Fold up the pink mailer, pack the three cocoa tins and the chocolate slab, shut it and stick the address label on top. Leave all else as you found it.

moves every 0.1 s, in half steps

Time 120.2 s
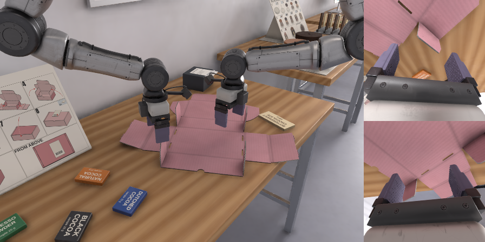C529 R535611454500600500563500578093e612542433 L480611435500600501530500405094e407531419

R474504550500462500500 L508502499498538500500
R474512550498462500500 L508502499498538500500
R472526552500464500500 L506500497500538500500
R472540550500464500500 L508500497500538500500e504500528
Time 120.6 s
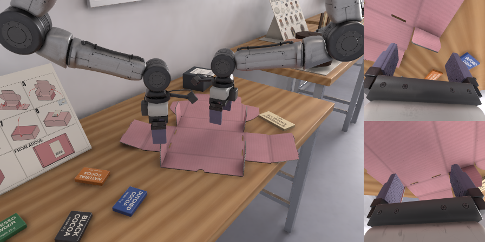C529 R529615465500600500539500592094e607546446 L481612434500600500501500400094e408531424

R474554550500462500500 L508500495500536500500e506502531
R476558548500464500500 L506502499500534500500
R483536531500478500500 L504500498500522500500
R493512509
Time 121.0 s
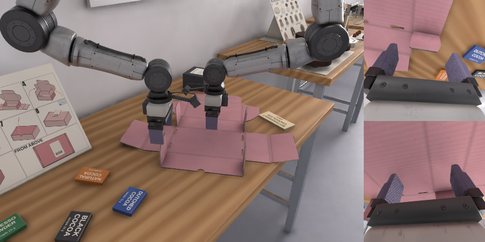C529 R525624473500600500519500598094e600549457 L483612434500600500481500402094e408532429

hold
hold
hold
hold
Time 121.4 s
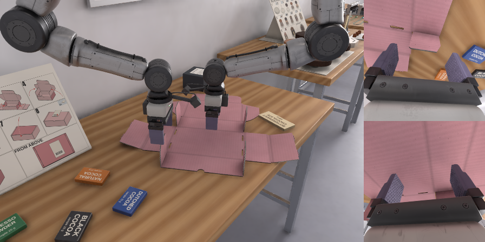C529 R525624473500600500519500598094e599549457 L483612434500600500481500402094e408532429

R502518498 L500530500
R500538500 L500558500
R500546500 L502568500
R500542500 L500562500
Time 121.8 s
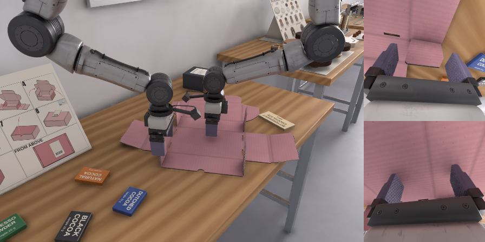C529 R525632473500600500519500598094e597549457 L483623434500600500481500402094e412534429

R500532500 L500540500
R500522500 L500514502
R500514500 L501500512
R500516500 L502496522
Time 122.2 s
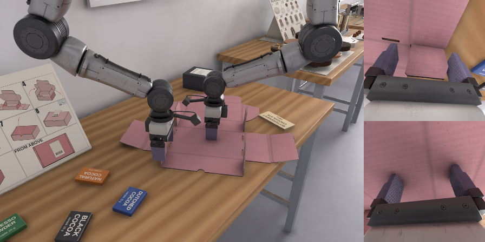C529 R525635473500600500519500598094e595550457 L483627435500600500481500402094e415536429

R500518500 L504484522
L502472522
L502466526
L502468530
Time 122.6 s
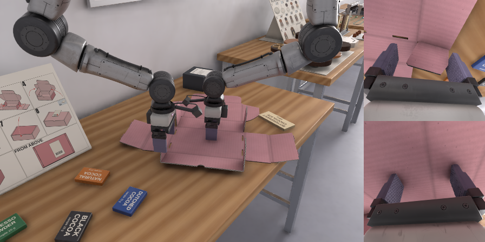C529 R525635473500600500519500598094e595550457 L484622438500600499481499402094e413535431

L503470534e494492524
L505472537e498492528
L504476545
L504480545
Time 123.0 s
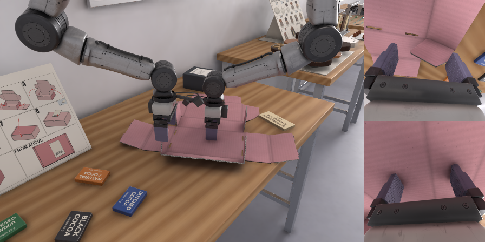C529 R525635473500600500519500598094e595550457 L485616445500600498481498402094e413533436

L506484545
L506488545
L506492547
L505496543
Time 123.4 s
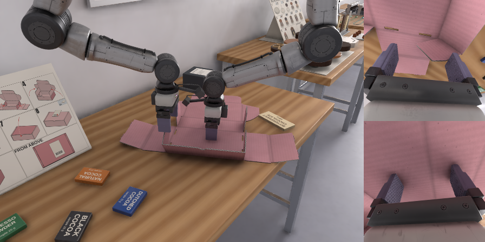C529 R525635473500600500519500598094e595550457 L487613454500600499481499402094e413533441

L502498526
L499498512
hold
hold
L494502477
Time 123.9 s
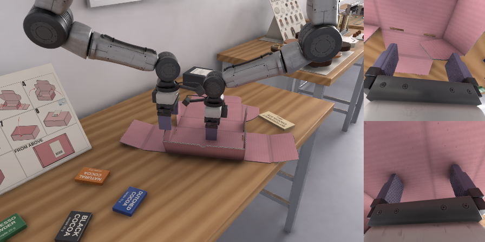C529 R525635473500600500519500598094e595550457 L487613456500600499481499402094e414532442

L488504451
L485512437
L485518439
L487520441
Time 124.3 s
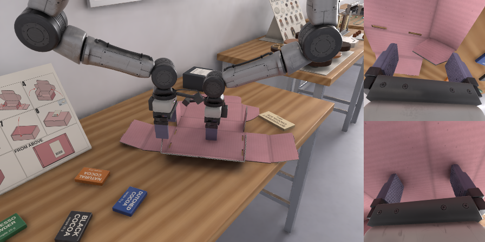C529 R525635473500600500519500598094e595550457 L485615444500600500481500402094e412533435

L493520441
L532514452504500500500
L575508464506500500500e559540491
L599510468506500499500e581546497
